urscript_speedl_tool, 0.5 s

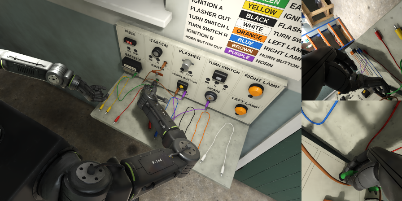R 17 790 613, 31 1 95, -30 95 9, 0, tips 13 33 103, 21 49 106, 6 40 102, -9 36 47, -18 35 43. L -206 707 497, 82 39 42, -32 -30 90, 21, tips 13 -23 104, 19 -56 105, 5 -56 105, -8 -34 55, -18 -33 50. Base. Camera 868, -1 84 54, 100 1 0

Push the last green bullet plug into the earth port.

speedl(in_tool([0.000, 0.000, 0.000, 0.00, 0.00, 0.00]), a=5) # right
rq_move(255) # right
set_thumb([0.000, 0.000, 0.000]) # right
set_index([0.000, 0.000, 0.000]) # right
set_middle([0.000, 0.000, 0.000]) # right
set_ring([0.000, 0.000, 0.000]) # right
set_little([0.000, 0.000, 0.000]) # right
speedl(in_tool([0.000, 0.000, 0.000, 0.00, 0.00, 0.00]), a=5) # left
rq_move(189) # left
set_thumb([0.000, 0.000, 0.000]) # left
set_index([0.000, 0.000, 0.000]) # left
set_middle([0.000, 0.000, 0.000]) # left
set_ring([0.000, 0.000, 0.000]) # left
set_little([0.000, 0.000, 0.000]) # left
set_base([0.000, 0.000, 0.000])
